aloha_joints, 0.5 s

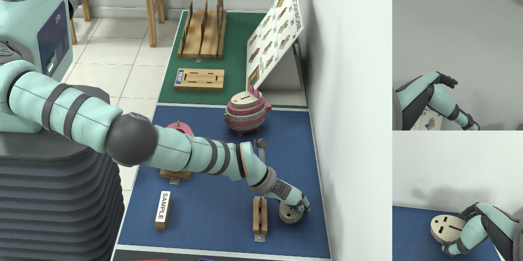R joints 79 39 -102 67 50 -39 133, 660 -170 38, 21 37 -90, 87 -50 -1, 36, tips 13 6 104, 13 73 105, 6 37 58. L joints 17 90 23 112 121 -54 78, 460 308 516, 29 -85 -44, -95 -25 -17, 81, tips 13 10 103, 18 -89 104, 3 -89 105. Torso joints 281. Base. Camera 520 -980 877, -8 79 -61, 100 9 -2
[0.299, 1.564, 0.402, 1.955, 2.116, -0.938, 1.354, 1.00, 0.013, 0.010, 0.103, 0.018, -0.089, 0.104, 0.003, -0.089, 0.105, 1.378, 0.685, -1.782, 1.161, 0.879, -0.686, 2.330, 0.45, 0.013, 0.006, 0.104, 0.013, 0.073, 0.105, 0.006, 0.037, 0.058, 0.281, 0.000, 0.000, 0.000]

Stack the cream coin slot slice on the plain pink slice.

[0.300, 1.564, 0.399, 1.954, 2.116, -0.938, 1.353, 1.00, 0.013, 0.010, 0.103, 0.018, -0.089, 0.104, 0.003, -0.089, 0.105, 1.512, 0.882, -1.758, 1.679, 0.899, -0.978, 2.527, 0.27, 0.013, 0.012, 0.104, 0.014, 0.067, 0.105, 0.006, 0.037, 0.058, 0.281, 0.000, 0.000, 0.000]
